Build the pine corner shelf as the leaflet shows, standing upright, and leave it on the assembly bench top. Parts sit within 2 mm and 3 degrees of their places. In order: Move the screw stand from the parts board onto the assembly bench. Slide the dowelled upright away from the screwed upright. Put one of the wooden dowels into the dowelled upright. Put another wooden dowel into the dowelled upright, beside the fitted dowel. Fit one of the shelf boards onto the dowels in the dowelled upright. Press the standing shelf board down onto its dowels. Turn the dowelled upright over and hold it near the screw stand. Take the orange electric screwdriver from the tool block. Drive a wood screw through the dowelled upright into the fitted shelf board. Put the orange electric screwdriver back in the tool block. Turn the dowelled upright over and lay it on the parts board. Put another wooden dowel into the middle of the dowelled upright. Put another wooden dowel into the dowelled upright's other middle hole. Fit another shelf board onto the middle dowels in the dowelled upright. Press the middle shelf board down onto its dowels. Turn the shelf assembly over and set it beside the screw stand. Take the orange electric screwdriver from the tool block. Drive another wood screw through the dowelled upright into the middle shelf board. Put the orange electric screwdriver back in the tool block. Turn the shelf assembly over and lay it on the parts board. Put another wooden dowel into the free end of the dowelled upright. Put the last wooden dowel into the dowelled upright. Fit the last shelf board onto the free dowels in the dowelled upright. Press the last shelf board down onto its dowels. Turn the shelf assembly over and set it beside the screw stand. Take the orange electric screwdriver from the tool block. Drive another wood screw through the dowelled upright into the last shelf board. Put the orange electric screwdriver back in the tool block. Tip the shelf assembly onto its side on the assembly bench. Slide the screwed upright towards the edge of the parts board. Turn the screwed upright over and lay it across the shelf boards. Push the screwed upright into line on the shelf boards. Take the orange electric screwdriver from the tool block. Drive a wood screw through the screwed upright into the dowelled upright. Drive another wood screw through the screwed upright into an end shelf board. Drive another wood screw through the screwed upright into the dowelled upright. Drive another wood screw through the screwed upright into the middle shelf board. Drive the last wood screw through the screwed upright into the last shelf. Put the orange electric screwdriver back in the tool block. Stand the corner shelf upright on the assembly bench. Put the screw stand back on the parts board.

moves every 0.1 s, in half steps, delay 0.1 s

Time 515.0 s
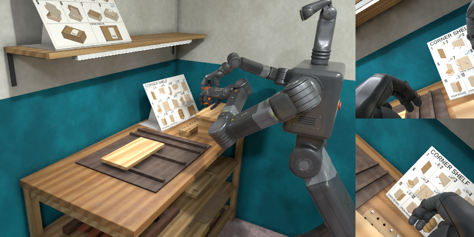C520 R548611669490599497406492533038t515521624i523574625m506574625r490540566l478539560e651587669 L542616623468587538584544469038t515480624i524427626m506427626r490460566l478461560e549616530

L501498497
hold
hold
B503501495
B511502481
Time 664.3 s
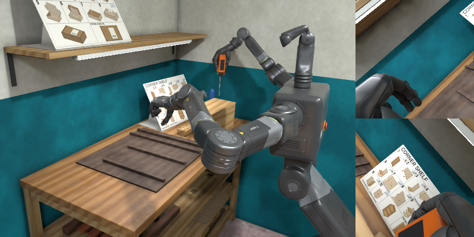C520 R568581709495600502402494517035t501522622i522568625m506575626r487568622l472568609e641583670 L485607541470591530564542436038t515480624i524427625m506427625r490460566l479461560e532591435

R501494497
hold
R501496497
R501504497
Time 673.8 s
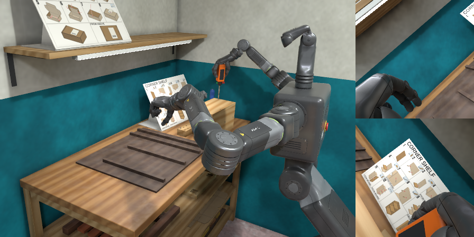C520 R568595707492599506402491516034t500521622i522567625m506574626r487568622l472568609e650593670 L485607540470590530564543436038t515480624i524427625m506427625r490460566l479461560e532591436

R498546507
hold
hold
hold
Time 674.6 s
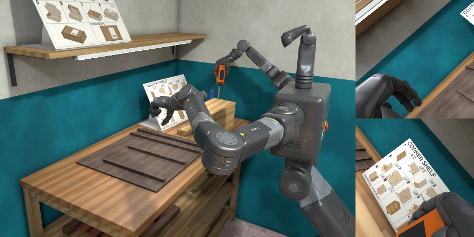C520 R568596707492599506402491516034t499521622i521567625m506574626r487568622l472568609e650593670 L485607540470590530564543436038t515480624i524427625m506427625r490460566l479461560e532591436

hold
R499546509
hold
hold
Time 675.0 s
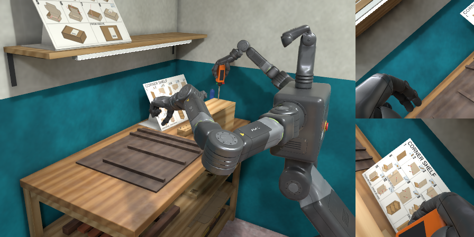C520 R568596707492599506402491516034t499521622i521567625m506574626r487568622l472568609e650593670 L485607540470590530564543436038t515480624i524427625m506427625r490460566l479461560e532591436

hold
R501546508
R501546508
hold
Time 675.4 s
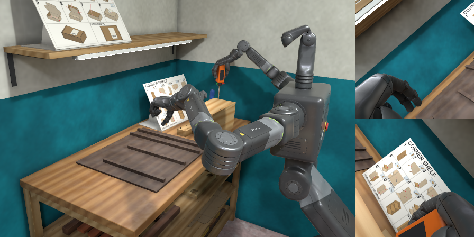C520 R568597707491599506402491516034t499521622i521567625m506574626r487568622l472568609e650593670 L485607540470590530564543436038t515480624i524427625m506427625r490460566l479461560e532591436

R499546509
hold
R499546509
hold
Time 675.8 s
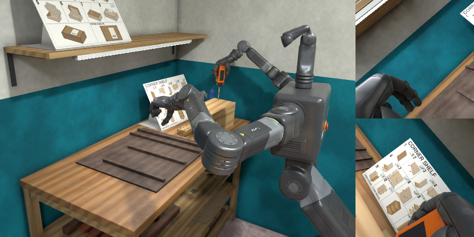C520 R568597707491599506402491516034t498521622i521566625m506574626r487568622l472568609e650594670 L485607540470590530564543436038t515480624i524427625m506427625r490460566l479461560e532591436

hold
R499546509
hold
R501546508
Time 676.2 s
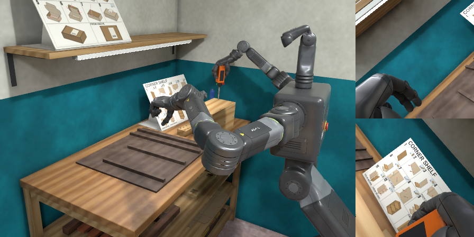C520 R568597707491599506402491516034t498521622i521566625m506574626r487568622l472568609e650594670 L485607540470590530564543436038t515480624i524427625m506427625r490460566l479461560e532591436

hold
hold
hold
R499516511
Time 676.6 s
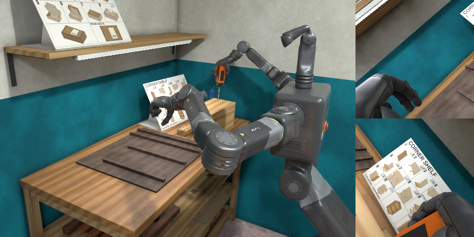C520 R568597707491599506402490515033t495521621i521565624m506574626r487569622l472568609e651594670 L485607540470590530564543436038t515480624i524427625m506427625r490460566l479461560e532591436

R497486510
R489452504
R476426487t512527494i499487496
R452434459498502501500t506527493i499484495
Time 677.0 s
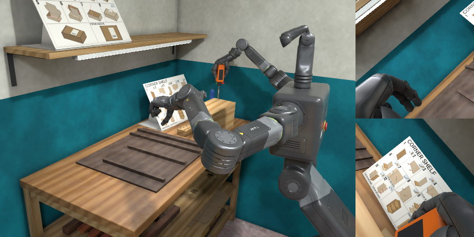C520 R567594709494600504402493517036t506521623i522570625m505575626r487567622l472568609e646591670 L485607541470591530564542436038t515480624i524427625m506427625r490460566l479461560e532591435

R428466438t504526493
R414496428499502498500t503526493
R415512430
R418524433t503526493r501497499e452508491
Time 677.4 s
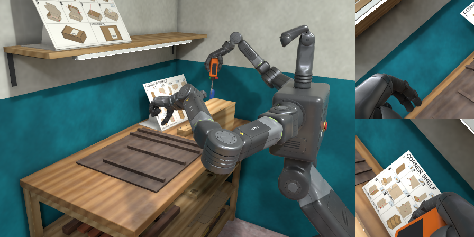C520 R553586698494600503402494518035t504521623i522569625m505575626r487567622l472568609e634588669 L485607541470591530564542436038t515480624i524427625m506427625r490460566l479461560e532591435

R420530434e456508490
R422532434498500501500t502525493
R422536432
R422544434499500498500
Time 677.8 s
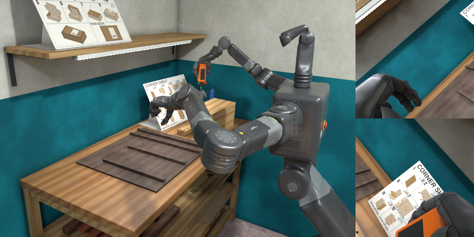C520 R536592684495600502402495519035t502522622i522569625m505575626r487567622l472568609e624590667 L485607541470591530564542436038t515480624i524427625m506427625r490460566l479461560e532591435

R424548437t502525494i499486496
R429552440
R434560442498500501500
R445566449
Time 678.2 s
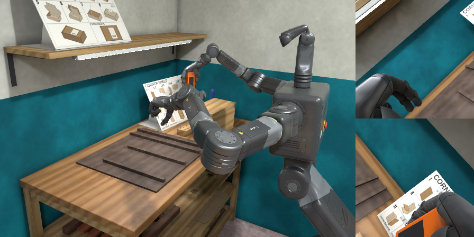C520 R519603671496600502402496519035t500521622i522568625m505575626r487568622l472568609e613594662 L484607541470591530564542436038t515480624i524427625m506427625r490460566l479461560e532591435

R457568462498502501500
R477562476
R495548491500500500500e506522500
R504528499
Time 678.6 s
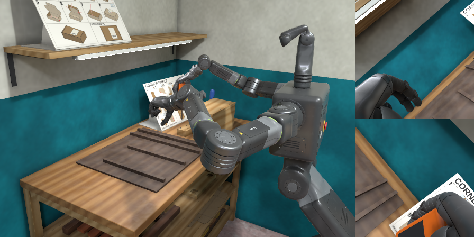C520 R509617663496600500402496520035t499521622i522568625m505575626r487568622l472568609e607601659 L484607541470591530564542436038t515480624i524427625m506427625r490460566l479461560e532591435

hold
hold
R502496499
hold
hold
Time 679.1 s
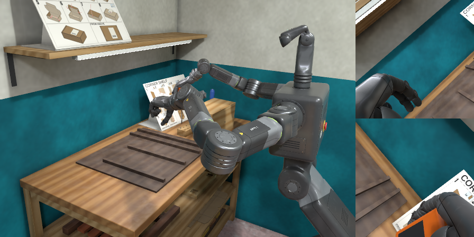C520 R510621662496600500402496519035t499521622i522568625m505575626r487568622l472568609e608602659 L484607541470591530564542436038t515480624i524427625m506427625r490460566l479461560e532591435

R503498501
R503498503
hold
hold
hold
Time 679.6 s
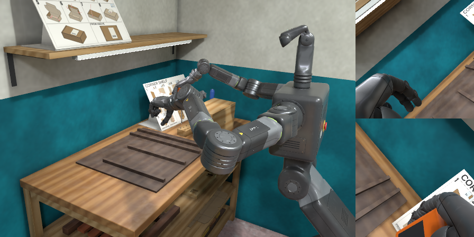C520 R509622663496600500402496519035t499521622i522568625m505575626r487568622l472568609e608602659 L484607541470591530564542436038t515480624i524427625m506427625r490460566l479461560e532591435

R504506494503498503500
R504516488504498505500
R505522490503498503500
R504516494503498503500
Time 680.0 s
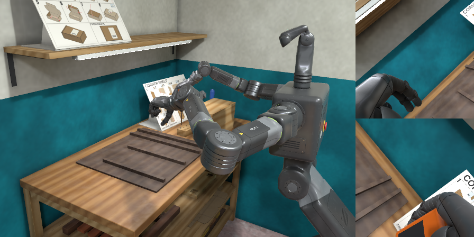C520 R510624661494600502402494518034t499521622i522568625m505575626r487568622l472568609e610604659 L484607541470591530564542436038t515480624i524427625m506427625r490460566l479461560e532591435

R503508497
Rm501489497
hold
hold
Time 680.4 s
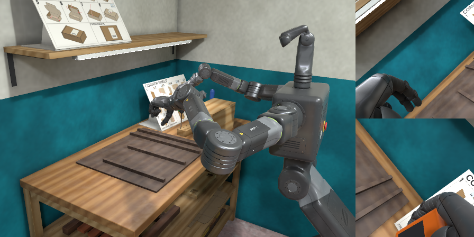C520 R510626661494600503402493517034t499521622i522567625m506575626r487568622l472568609e611606660 L484607541470591530564542436038t515480624i524427625m506427625r490460566l479461560e532591435

R502498499
R502502499
R502504499
R504506499
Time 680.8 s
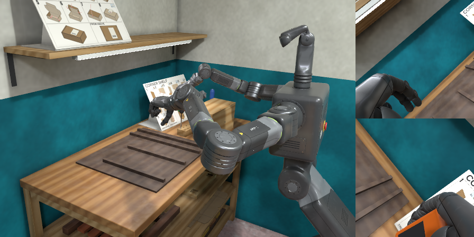C520 R510626661493600503402493517034t498521622i522567625m507574626r487568622l472568609e611606660 L484607541470591530564542436038t515480624i524427625m506427625r490460566l479461560e532591435

R502508499
hold
hold
hold
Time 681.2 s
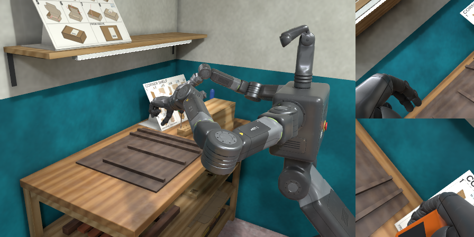C520 R510627661493600503402493517034t497521622i522566625m507574626r487568622l472568609e610606660 L485607540470591530564542436038t515480624i524427625m506427625r490460566l479461560e532591435

hold
hold
hold
hold
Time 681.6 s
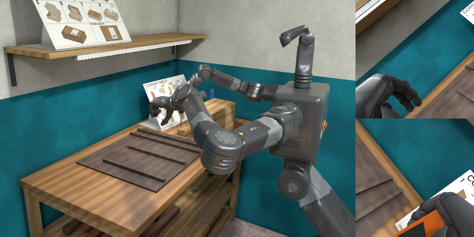C520 R509627661493600503402493517033t497521622i522566625m507574626r487568622l472568609e610606659 L484607541470591530564542436038t515480624i524427625m506427625r490460566l479461560e532591435

R504502501
hold
R504494501
R504470501
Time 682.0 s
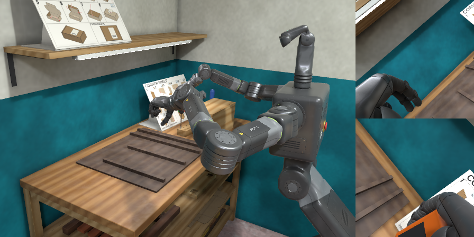C520 R510627661493600503402493517033t497522622i522566625m507574626r487568622l472568609e611606660 L484607541470591530564542436038t515480624i524427625m506427625r490460566l479461560e532591435

R503440501
R504408501
R508396499
R516388503
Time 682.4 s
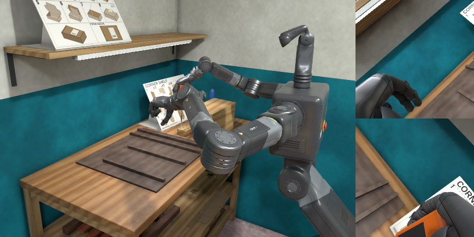C520 R510615661493600503402493517034t497521622i522566625m507574626r487568622l472568609e609602659 L484607541470591530564542436038t515480624i524427625m506427625r490460566l479461560e532591435

R526390508
R538394512
R550398517e518446509
R562408519
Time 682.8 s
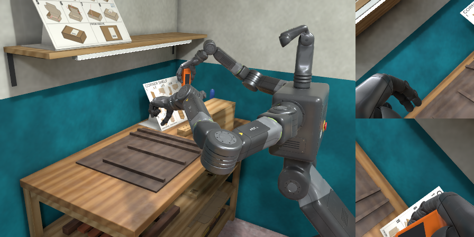C520 R515593663493600503402493517034t497521622i522566625m507574626r487568622l472568609e607591660 L484607541470591530564542436038t515480624i524427625m506427625r490460566l479461560e532591435

R573412522
R580424523499500498500
R585432526
R590442528
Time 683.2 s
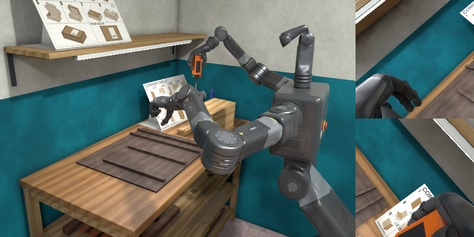C520 R531576667494600503402493518033t497521622i522566625m507574626r487568622l472568609e614582663 L485607541470591530564542436038t515480624i524427625m506427625r490460566l479461560e532591435

R594448529
R599458529
R601468529
R605478529
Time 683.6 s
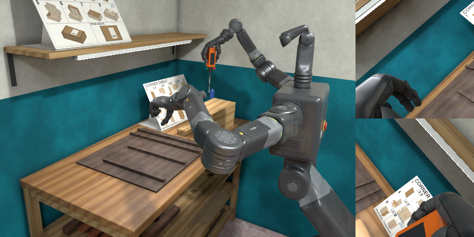C520 R550567674494600503402493518034t497521622i522566625m507574626r487568622l472568609e625579666 L485607541470591530564542436038t515480624i524427625m506427625r490460566l479461560e532591435

R606490531
R603508530e587516513
R596524526
R581544521
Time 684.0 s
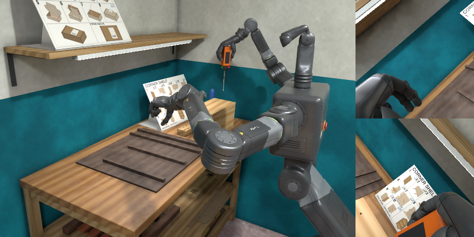C520 R572567680494600503402493517034t497521622i522566625m507574626r487568622l472568609e641581670 L485607541470591530564542436038t515480624i524427625m506427625r490460566l479461560e532591435

R556556515
R530558507
R511544501
R501522497
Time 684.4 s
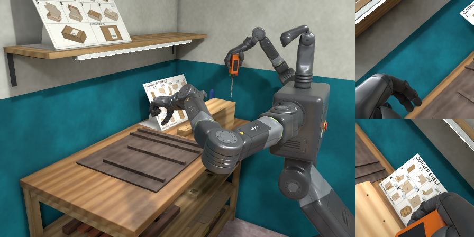C520 R582579683494600503402494517034t497521622i522566625m507574626r487568622l472568609e658588670 L485607541470591530564542436038t515480624i524427625m506427625r490460566l479461560e532591435

hold
hold
R499496498
hold
hold
R499496498
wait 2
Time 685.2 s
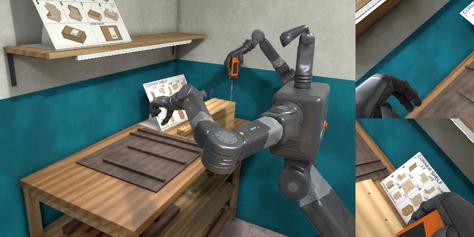C520 R582581683494600503402494517034t497521622i522566625m507574626r487568622l472568609e661589669 L485607541470591530564542436038t515480624i524427625m506427625r490460566l479461560e532591435

R499506496
R498516494501500502500
R499522496
R499516496503500503500
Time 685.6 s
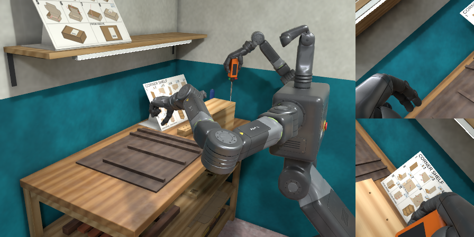C520 R581583683493600503402493518033t497521622i522566625m507574626r487568622l472568609e662590669 L485607541470591530564542436038t515480624i524427625m506427625r490460566l479461560e532591435

R501508497
R501500497
hold
hold
hold
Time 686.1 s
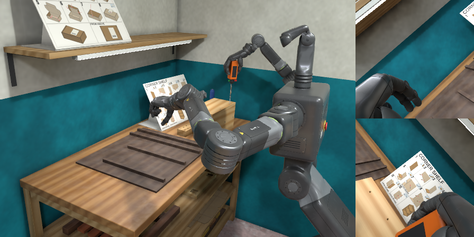C520 R581586683493600504402492517034t497521622i522566625m507574626r487568622l472568609e665591668 L485607541470591530564542436038t515480624i524427625m506427625r490460566l479461560e532591435

hold
R501500497
R501504497
R499506498
R499506498
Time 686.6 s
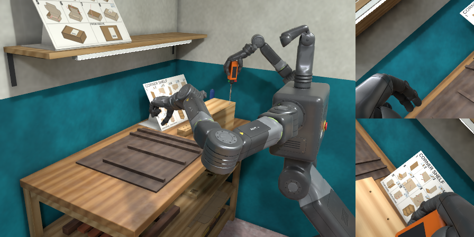C520 R581587682492600504402492517034t497521622i522566625m507574626r487568622l472568609e666591668 L485607541470591530564542436038t515480624i524427625m506427625r490460566l479461560e532591435

R501506497
R501506497
R501506497
R501506497
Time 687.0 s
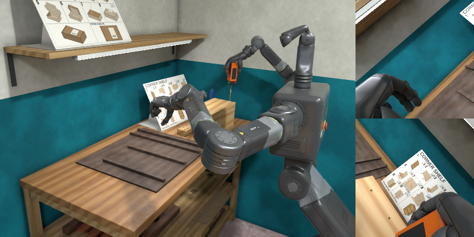C520 R581589682492600504402492518034t497521622i522566625m507574626r487568622l472568609e667591668 L485607541470591530564542436038t515480624i524427625m506427625r490460566l479461560e532591435

R500506500
R500504500
R499502498
R501498497
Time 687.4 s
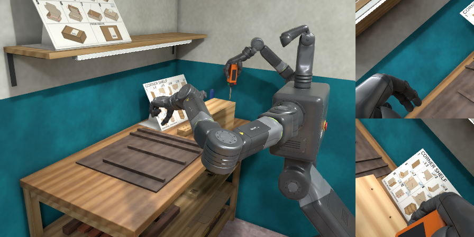C520 R581591683492600504402492517034t497521622i522566625m507574626r487568622l472568609e668592668 L485607541470591530564542436038t515480624i524427625m506427625r490460566l479461560e532591435

hold
hold
hold
hold
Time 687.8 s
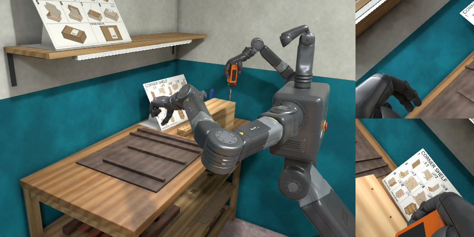C520 R581591682493600504402492517034t497521622i522566625m507574626r487568622l472568609e669592668 L485607541470591530564542436038t515480624i524427625m506427625r490460566l479461560e532591435

R499500498
R499506498
R501510497
R501510497
